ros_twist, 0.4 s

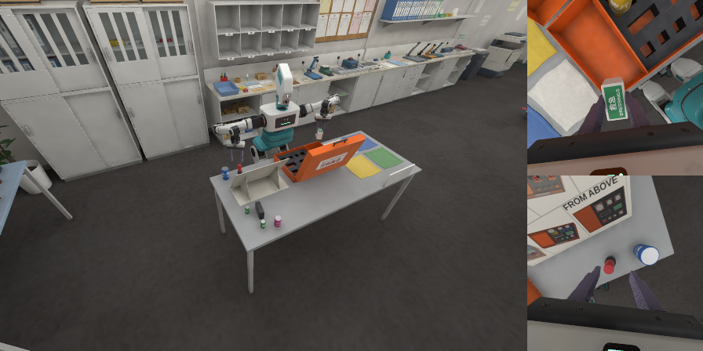R 293 -523 164, 0 1 -100, -55 -83 0, 66. L 299 269 208, 0 0 -100, -50 -87 0, 43. Base. Camera 1536 -1000 1228, -64 37 -68, 47 88 3

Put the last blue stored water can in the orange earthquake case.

right_twist: {linear: {x: -0.026, y: -0.175, z: -0.029}, angular: {x: -0.01, y: -0.01, z: -0.20}}
right_gripper: {position: 0.066}
left_twist: {linear: {x: 0.000, y: 0.000, z: 0.000}, angular: {x: 0.00, y: 0.00, z: 0.00}}
left_gripper: {position: 0.034}
cmd_vel: {linear: {x: 0.000, y: 0.000}, angular: {z: 0.000}}
